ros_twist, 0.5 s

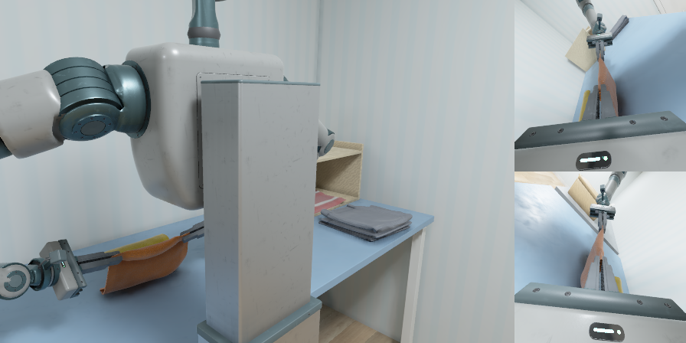R 313 -114 131, 23 94 -23, 76 -3 64, 5. L 318 102 132, 21 -95 -21, -76 -3 -65, 5. Base. Camera -556 467 563, 68 -70 -22, -71 -70 1

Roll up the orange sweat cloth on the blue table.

right_twist: {linear: {x: 0.012, y: 0.001, z: 0.074}, angular: {x: -0.01, y: -0.68, z: 0.02}}
right_gripper: {position: 0.004}
left_twist: {linear: {x: 0.010, y: 0.000, z: 0.075}, angular: {x: -0.01, y: -0.68, z: 0.00}}
left_gripper: {position: 0.004}
cmd_vel: {linear: {x: 0.000, y: 0.000}, angular: {z: 0.000}}
